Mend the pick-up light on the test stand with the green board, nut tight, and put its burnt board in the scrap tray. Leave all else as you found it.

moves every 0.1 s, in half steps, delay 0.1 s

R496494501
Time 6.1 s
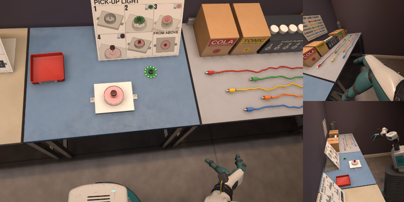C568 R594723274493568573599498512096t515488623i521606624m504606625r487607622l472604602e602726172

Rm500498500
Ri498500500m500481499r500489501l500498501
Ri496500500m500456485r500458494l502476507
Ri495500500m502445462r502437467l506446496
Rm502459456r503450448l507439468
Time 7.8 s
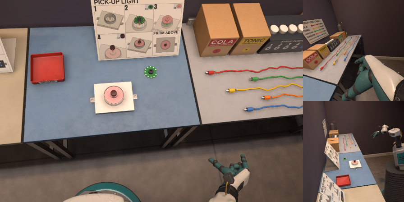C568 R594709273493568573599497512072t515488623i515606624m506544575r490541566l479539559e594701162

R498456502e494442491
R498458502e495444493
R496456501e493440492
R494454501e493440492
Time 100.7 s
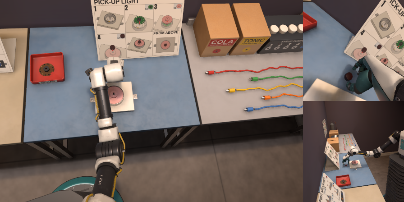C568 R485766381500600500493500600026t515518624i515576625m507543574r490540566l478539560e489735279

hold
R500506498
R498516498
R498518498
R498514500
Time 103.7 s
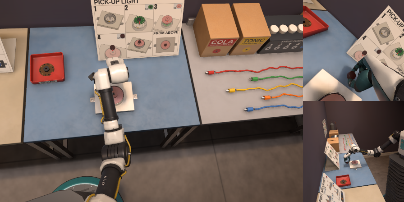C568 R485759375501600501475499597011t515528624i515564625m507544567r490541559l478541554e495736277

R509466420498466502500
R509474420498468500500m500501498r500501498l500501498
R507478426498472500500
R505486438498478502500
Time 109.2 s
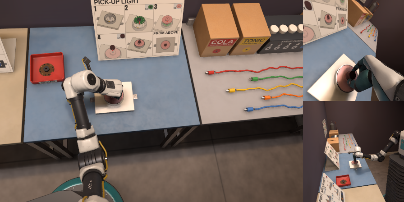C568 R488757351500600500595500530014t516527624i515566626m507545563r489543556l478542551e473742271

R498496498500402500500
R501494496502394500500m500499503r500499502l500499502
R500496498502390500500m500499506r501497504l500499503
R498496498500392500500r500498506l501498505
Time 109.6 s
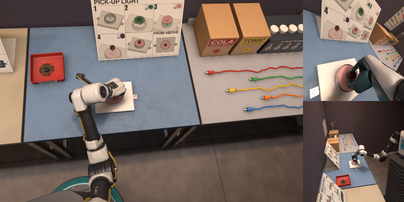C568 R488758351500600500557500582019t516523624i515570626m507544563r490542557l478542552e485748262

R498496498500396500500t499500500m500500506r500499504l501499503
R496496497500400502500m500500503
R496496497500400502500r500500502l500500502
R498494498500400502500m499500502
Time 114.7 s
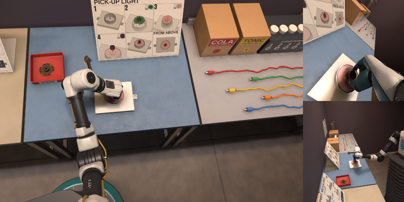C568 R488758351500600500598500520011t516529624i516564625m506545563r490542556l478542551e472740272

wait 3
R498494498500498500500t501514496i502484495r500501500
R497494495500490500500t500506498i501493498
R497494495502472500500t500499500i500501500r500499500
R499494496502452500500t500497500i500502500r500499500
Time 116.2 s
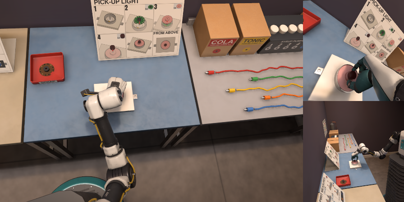C568 R488757351502600500490500600019t516523625i515570626m506543569r490540560l478540555e511745258

R498496498500402502500m500500502r500501503l501499503
R500498498500400502500m500500502r500500502
R500498498500402502500r500500502l501499503
R500496498500402502500m500500502r500500502
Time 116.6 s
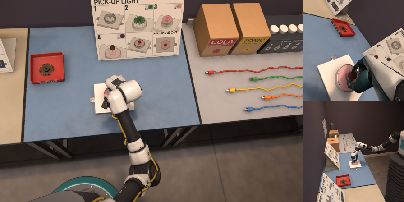C568 R488758351502600500431501573018t515523624i515570626m507543572r490540564l479539558e523736262

R500496500498398502500m500501502
R498496500498394502500
R496494499500404502500
R496494497500444500500
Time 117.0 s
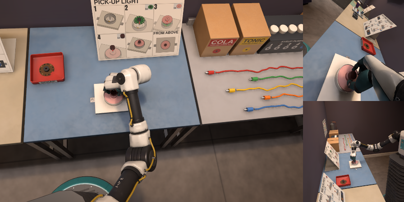C568 R488758351500600501400500496018t515523624i515570626m507544574r490540566l479539559e512727280

hold
hold
hold
hold
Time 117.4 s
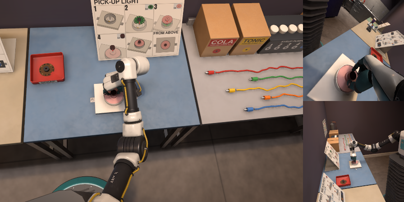C568 R488757351500600501402500481018t515523624i515570626m507544574r490540566l479539559e510726282

Rt500502500i500497500
Rt500505500i500494500
hold
Rt499504500i500494500
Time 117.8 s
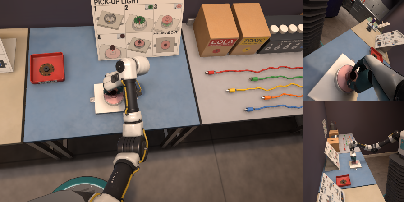C568 R488757351500600500402500481015t516525624i515568626m507544574r490540566l479539559e510726282

Rt499500500i500498500
Rt500507498i501492497m500500499r500500499
Rt501513496i502486495m500500497r500500497l500500498
Rt502517495i503482494l501500497
Rm500500497r500500497
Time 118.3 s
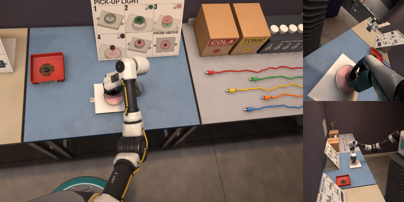C568 R488758351500600500402500481011t515528624i515564625m507544572r490540564l479539558e510726282

R499494496500516500500m500500497r500500497l501501497
R501494496500540500500m500500497r500500497
R501494496500568500500m500500497r500500497l500500498
R500494498500592500500m500500497r500500497l500500498
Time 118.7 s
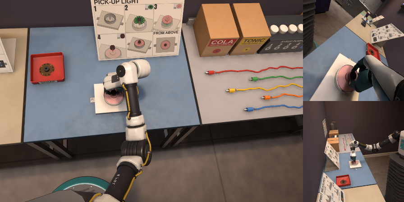C568 R488757351501600500400501501011t514528624i516563625m507544569r490540561l479540555e513727279

R501494496502602500500
R499494496502602500500m500500497r500501497l500501498
R498496498502602500500
R498496498502602500500t504515496m500500497
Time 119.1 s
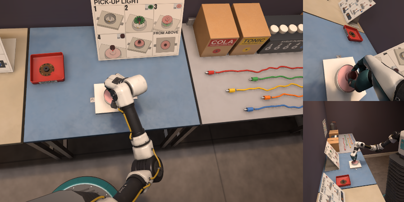C568 R488758351500600500434500575010t514529624i516564626m507544565r490541557l479541552e523736262

R498494498500602500500m500501498r500501499l500501499
R498494498500602500500
R498494498500604498500
R499494496500604498500r499501499
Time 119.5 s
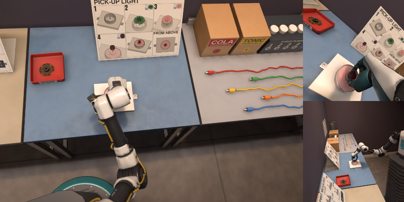C568 R488757351499600500504500600011t516529624i516564626m507545563r490542556l478542551e504747258

R497494495500606498500
R497494495498608498500
R497494495498612498500
R496494497498614498500
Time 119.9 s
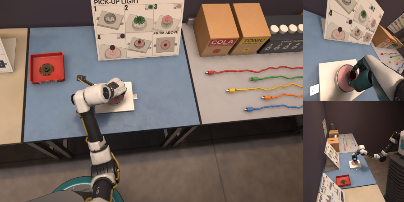C568 R488758351499600500567501574011t516529624i516564626m507545563r490542556l478542551e485748262

R496494497498606498500
R497492495500570498500
R497492495500528498500
hold
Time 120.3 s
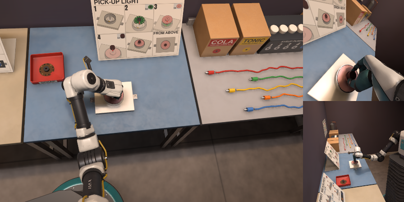C568 R488758351500600501598500521011t516529624i516564626m507545563r490542556l478542551e473741272

hold
R496494497500496500500t501508498i500490497
R496494497500490500500t500501500i500499500
R496494497500474500500t499498500i500502500
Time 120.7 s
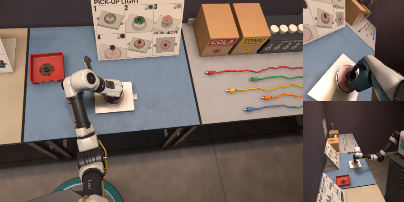C568 R488758351500600500598500522011t516529624i515565626m507545563r490542556l478542551e472741272

R498496498500452500500t500496500i501503500
R498496498500424500500t499494500i500505500m500499502r500499502l500499501
R500496498500402500500t499496500i500504499m500499506r500499504l500499504
R500498498500392500500i499502499l500499503
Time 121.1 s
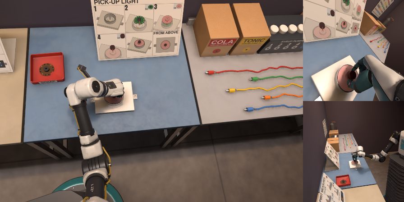C568 R488757351500600500572500569019t516523624i516571626m507544565r490541558l478541552e480747264

R500498498500390500500m500500506r500499506l501499505
R498496498500394500500m499500506l500500503
R496496497500396502500r500499505l500500503
R496496497500398502500r500500502l500500502
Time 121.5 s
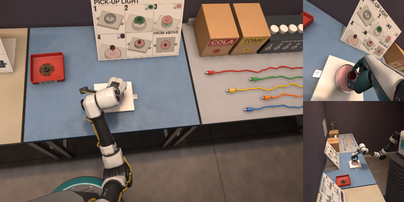C568 R488758351501600500500500600020t515523624i515571625m506544573r490540564l478540557e504747259

R498496498500400502500r500500502
R498494498500400502500m500500501
R498496498499402504500
R498496498499402504500l501499501
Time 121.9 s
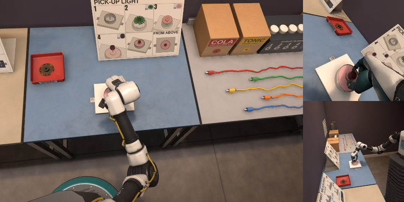C568 R488757351502600500438501579020t515523624i515571625m506544574r490540566l478540559e520739260

R500496500500400502500
R500494500500398502500
R498496500500396502500
R498496498500406500500
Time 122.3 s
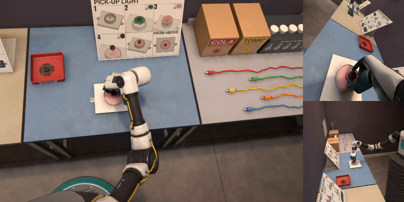C568 R488757351501600500401501515020t515523624i515571625m506543574r490540566l479539559e520730272

R496494497500444500500
R499494496498482500500
hold
R501496496
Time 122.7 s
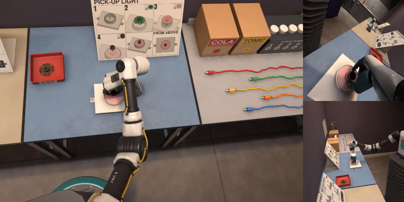C568 R488757351500600500402500481020t515523624i515571625m506543574r490540566l479539559e510726282

R498496498500500500500t500504500i500496500
hold
Rt500504500
Rt500504500i500496500
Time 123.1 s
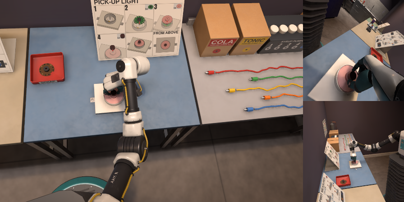C568 R488757351500600500402500480015t515526624i515569625m506543574r490540566l479539559e510725282

Rt500499500i500496500
Ri500496500
Ri500496500
Rt500504499i500497499
Rt501511498i501491498m500500498r500500498l500500498
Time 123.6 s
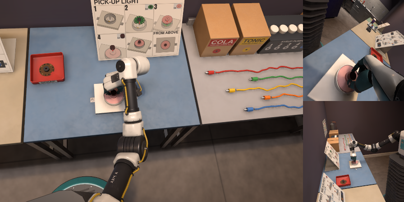C568 R488757351500600500402500480013t515526624i515564625m506544574r490540566l479539559e510725282

Rt501517496i502486495m500500497r500500497l501500497
R500496498500508500500t501517496i502485495m500500497
R500496498500528500500t501517496i502484495m500500497r500500497l501501497
R500496498500554498500m500500497r500500497
R500496498500580498500m500500497l500500498
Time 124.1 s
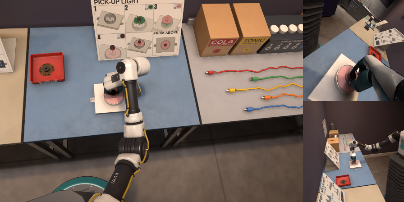C568 R488757351500600500400500495010t515528624i515564625m506544570r490540562l479540556e515728278

R500496498502598500500m500500497r500500497l500500498
R501496496502602500500
R498496498502602500500m500500497r500501497l500501498
R498496498502602500500
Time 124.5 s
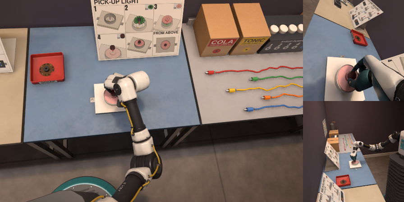C568 R488757351500600500421501561010t515530624i515565626m506544567r490540559l479540553e524735263

R498496498500602500500t502515496i503482494m500500497r500501498l500501498
R498496498500600500500i503483494m500501498r500501499
R500496498500600498500
R500496498500602498500
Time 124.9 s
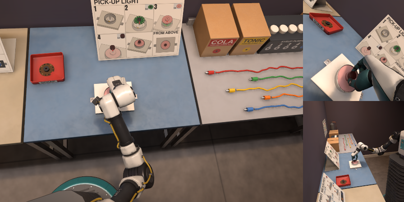C568 R488757351499600500476500597010t515529624i515565625m506544564r490541557l478541551e514743258

R499496496498606498500m500500499r500501499l500501500
R499496496498608498500
R499496496498610498500
R499496496498610498500
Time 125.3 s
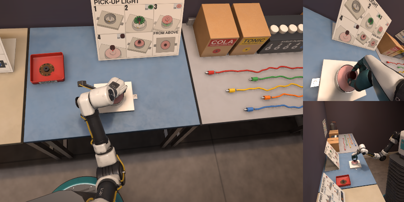C568 R488757351499600501551500586010t515529624i516564625m506545563r490542556l478542551e488749261

R499496496498612498500
R497494495498590498500
R497494495498546498500
hold
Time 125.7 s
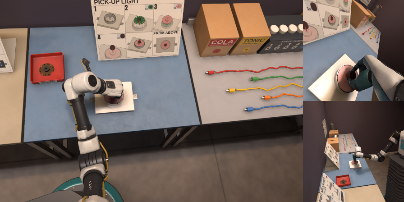C568 R488757351500600500597500525010t516529625i516564625m506545562r490542556l478542551e473741271

R499494496
hold
R498496498500500500500
hold
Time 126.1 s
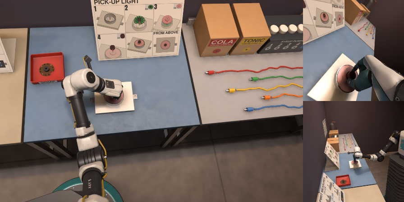C568 R488757351501600500598500520010t516529625i516564625m506545562r490542556l478542551e472740272

hold
hold
R499496496500494500500t500510497i501489497r500501500
R499496496500488502500t500502499i500497499r500501500
R499496496500472502500t500498500i500502500r500499500
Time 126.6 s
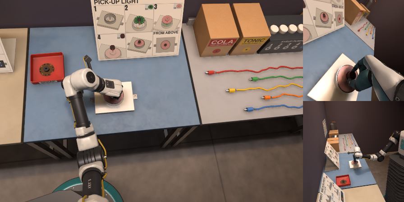C568 R488757351501600500598499520011t516529625i516564625m506545562r490542556l478542551e472740272

R498496498500450500500t500497500i501503500r500499500
R498496498500422500500t499496500i500504500
R498498498502400500500i500503500
R498498498502390500500t500497500i500501500m500500502r500500501l500499501
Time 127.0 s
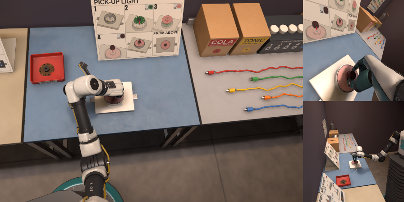C568 R488757351500600499585500553016t516525624i516568625m506545562r490542556l478542551e477745267

R498496498500390500500t500498500m500499506r500498503l500500503
R498496498500392502500t499499500i499500500m500498507r500499506l500499504
R498496498502394502500i499501500m500499507r500499504l501498506
R496494497502396502500m500500503r500500503
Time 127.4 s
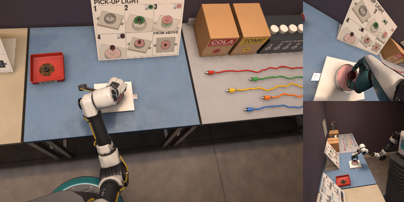C568 R489758351501600499510501599018t516523624i515570625m506543569r490540561l478541555e505747258

R496494497500398502500m500500502r500500502l500500502
R496494497500400502500m500500502r500500502l500500502
R496496497500400502500r500500502
R496496499499398504500m500500502r500500502
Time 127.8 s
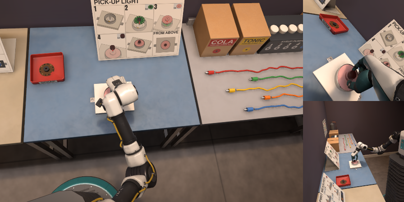C568 R489758351502600500447501585019t515523624i515571625m506543571r490540563l478540558e521739260

R498494500499398504500m500501502r500500502l501499501
R498494500502398502500
R498496500500396502500
R498494498500406502500
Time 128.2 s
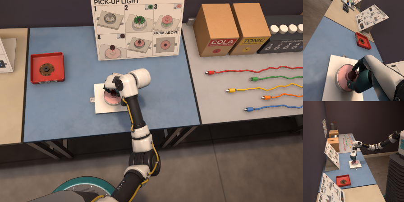C568 R489758351501600500403501525019t515523624i515571625m506543574r491540566l479539560e520730272

R495492497500444502500
hold
hold
hold
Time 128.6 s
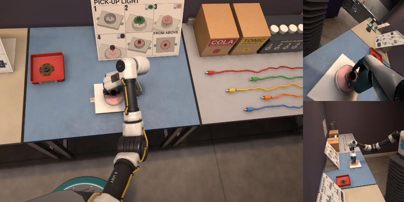C568 R488757351500600500402500481019t515523624i515571625m506543574r491540566l479539560e510725282

hold
Rt500503500i500498500
Rt500505500i500495500
Rt500505500
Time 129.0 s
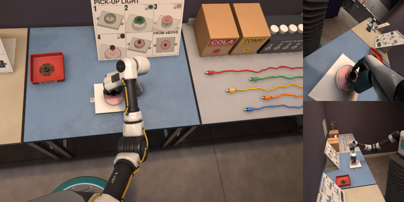C568 R488757351500600500402500481019t515523624i515571625m506543574r491540566l479539560e510725282

Rt500505500i500495500
Rt500499500i500495500
Rt500499500i501495500
Rt500506499i501495499l500500499
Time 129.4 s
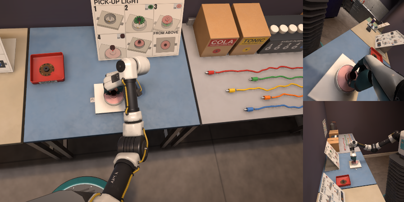C568 R488757351500600500402500481013t515527625i515566626m506543574r491540566l479539560e510725282

Rt501513497i502489497m500500497r500500498l500500498
Rt501519495i502484494r500500497l501500497
R501496496500516500500i502484494m500500497
R500496498500540500500t502519495i503483494m500500497r500500497l501500497
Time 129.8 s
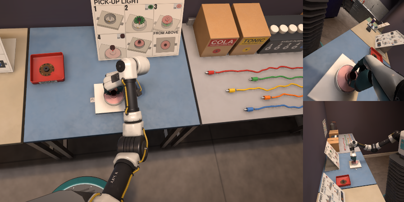C568 R488757351500600500402500481011t515528624i515564625m506544572r491540564l479539558e510725282

R500496498500568498500m500500497r500500497
R500498498500592498500t503518495m500500497l500500497
R499498496502602500500m500500497r499500497
R499496496502602500500
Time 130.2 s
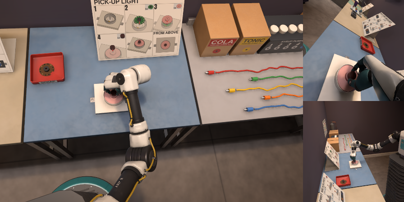C568 R488757351501600499404501528010t514529624i516564625m507544568r491540561l480539555e520730272

R498498498500600500500m500500497r500501497l500501498
R498498498502600500500
R498496498502602500500m500500497
R498496498500602500500
